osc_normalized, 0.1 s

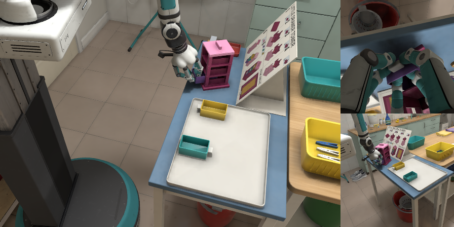R 519 271 48, 38 13 -92, 88 26 40, 18, tips 0 -18 147, 18 -6 147, 10 14 146, -10 13 146, -17 -6 147. Base. Camera 464 -726 830, -2 70 -71, 100 6 3

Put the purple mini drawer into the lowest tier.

[0.000, 0.000, 0.000, 0.000, 0.000, 0.000, 0.76, 0.000, 0.000, 0.000, 0.000, 0.000, 0.000, 0.000, 0.000, 0.000, 0.000, 0.000, 0.000, 0.000, 0.000, 0.000, 0.000, 0.000, 0.000]
